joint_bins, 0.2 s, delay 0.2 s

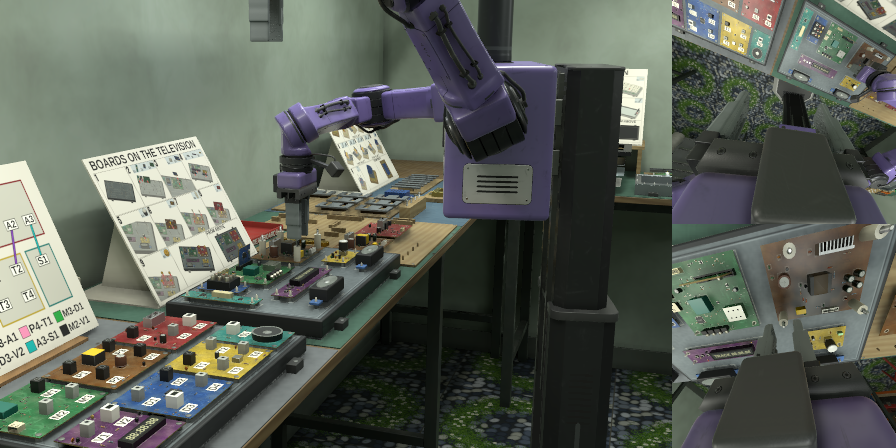R joints 82 45 89 119 -64 -106 119, 415 -120 905, 0 0 -100, -21 -98 0, 26. L joints 153 41 66 93 10 -139 102, 407 196 1287, 0 0 -100, 0 -100 0, 94. Torso joints 749. Base. Camera 133 1513 1275, 12 -97 -21, -99 -13 1

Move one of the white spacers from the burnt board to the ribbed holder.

128 128 128 128 128 128 128 72 128 128 128 128 128 128 128 255 128 128 128 128
